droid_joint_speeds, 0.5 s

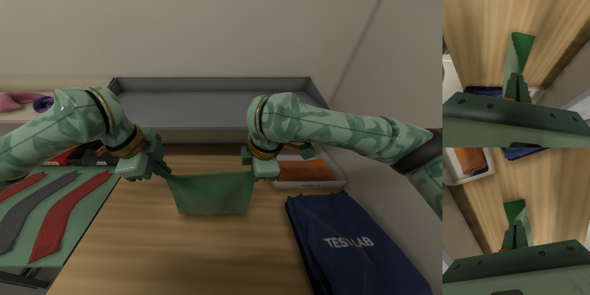R joints 91 30 -76 121 126 -130 44, 413 -96 285, 23 -3 -97, -97 -3 -23, 3. L joints 78 48 -57 131 123 -117 27, 401 148 305, 23 -25 -94, 97 3 23, 3. Torso joints 363. Base. Head 0 40. Camera 143 0 609, 76 0 -64, 0 -100 0

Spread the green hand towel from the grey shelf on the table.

[-0.30, 0.04, -0.17, 0.25, -0.17, 0.14, 0.14, 1.00, -0.37, 0.12, -0.12, 0.29, -0.25, 0.19, 0.06, 1.00, 0.000, 0.000, 0.000, 0.000, 0.00, 0.00]
